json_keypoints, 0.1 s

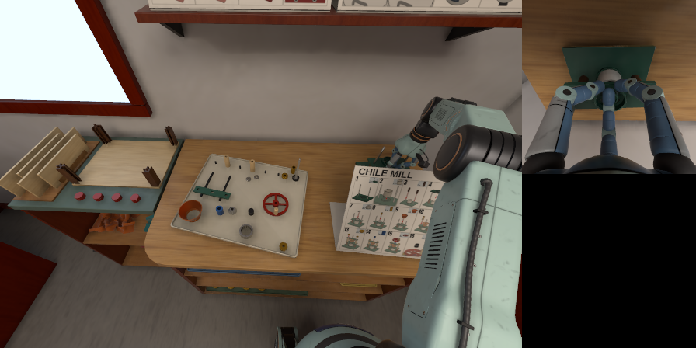R 616 -279 97, 7 3 -100, 44 89 6, 8, tips 0 -16 147, 16 9 146, 1 -1 140. Base. Camera 45 215 701, 63 3 -77, 5 -100 0
{"arm": {"points": [607.7, -282.8, 216.2, 609.6, -291.8, 95.8, 622.1, -266.6, 97.4], "thumb": [0.0, -16.0, 146.7], "index": [16.2, 8.5, 146.3], "middle": [1.4, -1.3, 139.5]}, "base": [0.0, 0.0, 0.000]}

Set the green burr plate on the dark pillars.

{"arm": {"points": [609.6, -282.7, 220.2, 602.7, -309.6, 98.6, 632.9, -248.7, 102.5], "thumb": [0.0, -34.5, 146.7], "index": [30.1, 17.4, 146.8], "middle": [-37.1, 21.2, 146.5]}, "base": [-0.1, 0.1, 0.000]}
